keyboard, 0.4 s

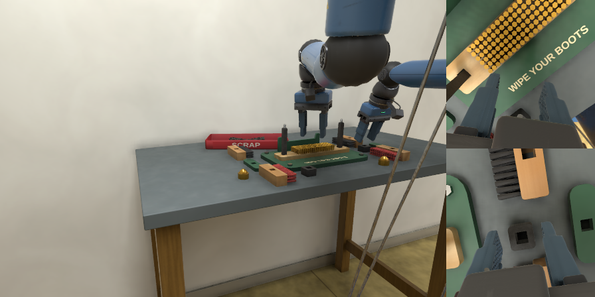R 489 212 938, -11 94 32, 95 0 32, 46. L 264 163 808, 8 99 12, 84 0 -55, 46. Base. Camera 1083, -1 25 97, 100 3 0

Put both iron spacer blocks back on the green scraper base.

L> a16 s42 i4 q16 l1
